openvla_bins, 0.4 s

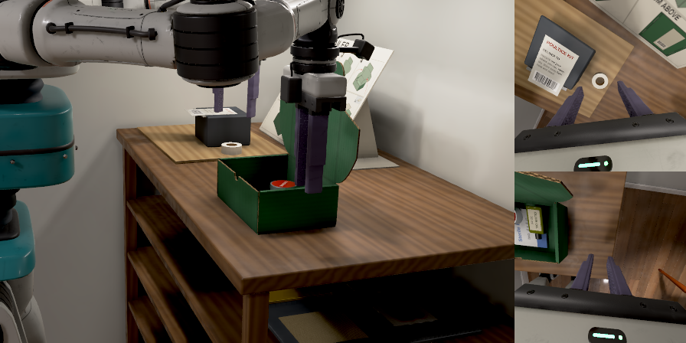R 77 14 1078, -3 96 27, 33 27 -91, 30. L -52 -143 1660, -5 96 29, 87 18 -46, 76. Base. Camera 430, 3 -96 -27

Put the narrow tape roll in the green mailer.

128 128 128 128 128 128 59 125 179 143 128 128 128 152 128 128 128
